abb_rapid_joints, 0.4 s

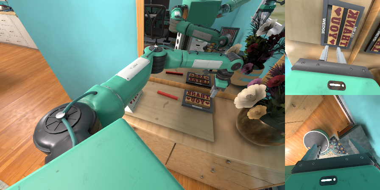R joints 22 114 -6 125 118 -91 29, 374 -439 346, 0 0 -100, 1 -100 0, 110. L joints 90 24 -95 62 91 -85 157, 761 191 132, 1 0 -100, 87 49 1, 28. Torso joints 549. Base. Head 50 44. Camera 120 75 614, 45 55 -70, 77 -64 0
T_ROB_R: MoveAbsJ [22.4,113.7,-5.8,125.0,118.5,-90.7,29.2], vmax, fine, tool0;
T_ROB_R: g_MoveTo 110.0;
T_ROB_L: MoveAbsJ [89.8,23.9,-94.7,62.3,90.8,-85.1,157.4], vmax, fine, tool0;
T_ROB_L: g_MoveTo 27.9;
Set_torso [549.5];
Set_base [0.0,0.0,0.0];
Set_head [50.2,43.7];

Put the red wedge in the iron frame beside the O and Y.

T_ROB_R: MoveAbsJ [22.3,113.7,-5.8,125.0,118.6,-90.6,29.2], vmax, fine, tool0;
T_ROB_L: MoveAbsJ [94.0,26.8,-91.5,63.1,92.5,-91.3,136.8], vmax, fine, tool0;
Set_torso [551.0];
Set_base [-0.3,-0.1,0.0];
